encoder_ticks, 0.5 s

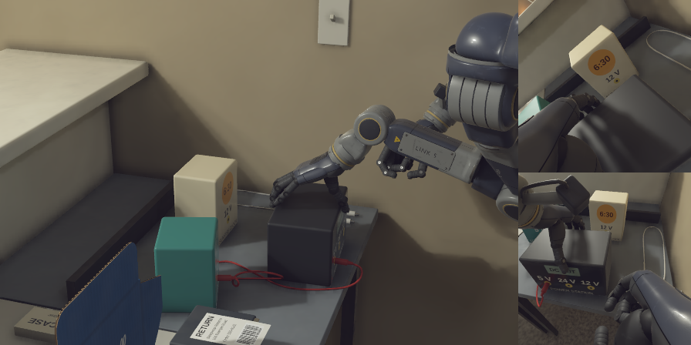R joints -10 13 -3 107 33 -92 9, 399 3 156, -34 44 -83, 89 44 -13, 10, tips 17 29 106, 18 65 108, 6 44 74, -10 40 66, -22 39 60. L joints -78 40 91 110 -45 -65 7, 472 193 124, 5 1 -100, -86 -52 -4, 96, tips 35 19 117, 26 -123 114, 8 -121 117, -11 -120 113, -28 -110 99. Torso joints 625. Base. Camera -588 1221 831, 70 -59 -39, -64 -77 0
1933,2197,2018,3268,2428,1001,2154,10,17,29,106,18,65,108,6,44,74,-10,40,66,-22,39,60,1156,2503,3079,3297,1541,1306,2125,96,35,19,117,26,-123,114,8,-121,117,-11,-120,113,-28,-110,99,625,0,0,2048

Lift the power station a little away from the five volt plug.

1929,2201,2015,3267,2423,1001,2160,11,17,28,106,17,65,108,6,44,74,-10,40,66,-21,39,60,1148,2435,3175,3372,1657,1278,2042,96,22,-15,126,21,-97,124,4,-105,121,-12,-116,115,-28,-111,98,624,0,0,2048
